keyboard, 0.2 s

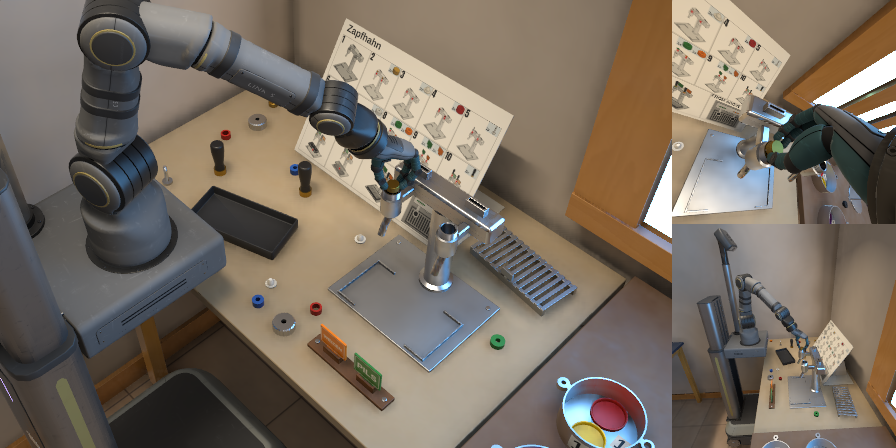R 102 934 959, 0 100 0, 96 0 29, 16, tips 13 24 104, 20 53 105, 6 52 105. Base. Camera 1198, 1 73 68, 100 -1 0

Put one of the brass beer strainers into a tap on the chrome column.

> a2 f1 s2 x15
